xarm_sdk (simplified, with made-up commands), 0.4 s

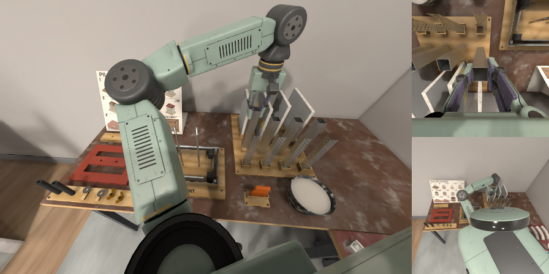R 568 -314 225, 0 0 -100, 37 93 0, 27. Base. Head -17 47. Camera 232 -24 529, 65 -20 -73, -30 -95 0
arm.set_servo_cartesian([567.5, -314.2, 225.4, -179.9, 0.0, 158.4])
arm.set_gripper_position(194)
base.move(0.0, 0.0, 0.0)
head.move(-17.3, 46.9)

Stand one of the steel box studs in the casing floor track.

arm.set_servo_cartesian([583.1, -260.3, 251.5, -179.9, 0.0, 158.3])
arm.set_gripper_position(104)
base.move(-0.1, 0.2, 0.0)
